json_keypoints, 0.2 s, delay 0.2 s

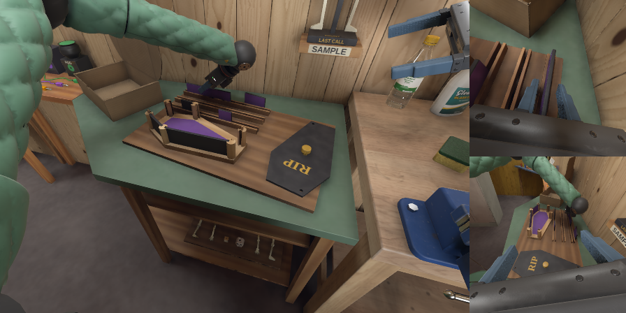R 614 -186 260, 20 90 -38, 96 -9 28, 110. L 898 290 2, 17 72 -67, 97 -23 0, 32. Camera 144 15 399, 71 15 -69, 20 -98 0
{"right": {"points": [590.9, -294.3, 306.3, 552.3, -180.3, 242.0, 676.6, -191.9, 278.3]}, "left": {"points": [877.5, 203.1, 82.7, 923.2, 283.6, 2.1, 873.1, 295.7, 2.3]}}

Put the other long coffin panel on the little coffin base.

{"right": {"points": [590.6, -294.7, 306.2, 552.0, -180.6, 242.0, 676.3, -192.2, 278.2]}, "left": {"points": [876.8, 203.6, 79.5, 907.3, 287.7, -1.1, 887.8, 292.4, -1.1]}}
